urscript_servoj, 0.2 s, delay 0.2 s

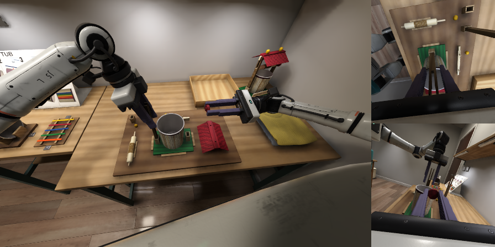R joints 41 72 -63 92 -4 63 -122, 447 -201 185, 17 99 0, 97 -17 17, 29. L joints 81 20 -69 90 -90 95 -31, 463 12 170, -5 -25 -97, 99 -17 0, 40. Torso joints 345. Base. Head -16 50. Camera 144 -21 509, 61 -18 -77, -28 -96 0
servoj([0.7167, 1.2562, -1.1013, 1.6110, -0.0774, 1.0928, -2.1283]) # right
rq_move(198) # right
servoj([1.4204, 0.3577, -1.2054, 1.5779, -1.5769, 1.6649, -0.5404]) # left
rq_move(176) # left
set_torso([0.345])
set_base([0.000, 0.000, 0.0000])
set_head([-0.2809, 0.8787])

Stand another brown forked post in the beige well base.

rq_move(255) # right
servoj([1.4144, 0.4211, -1.1912, 1.5974, -1.5634, 1.6754, -0.5821]) # left
set_base([0.000, 0.000, -0.0001])
set_head([-0.2783, 0.8781])
